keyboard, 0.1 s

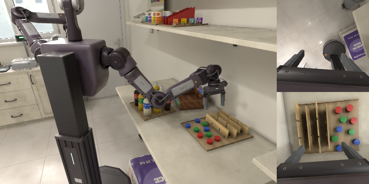R 430 520 889, 7 97 -23, -95 0 -32, 110. L -518 293 1359, 0 100 0, 97 0 -26, 110. Base. Camera 647, -2 42 91, 100 4 0

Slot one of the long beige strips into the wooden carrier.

R> d9 f3 s1 x40
